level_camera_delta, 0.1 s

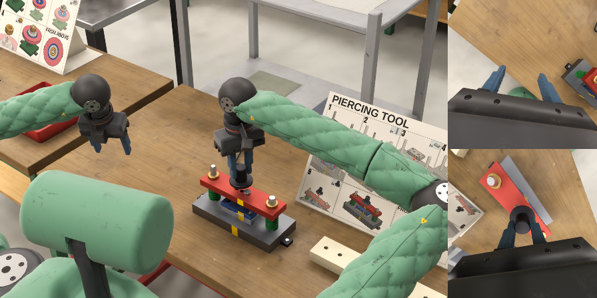R -3 986 1261, 0 100 -1, -91 0 -42, 29. L -323 967 1344, 6 96 29, 98 0 -19, 68. Camera 1149, -3 59 81, 100 4 0

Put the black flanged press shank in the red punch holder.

R500501500500500500489 L500500500
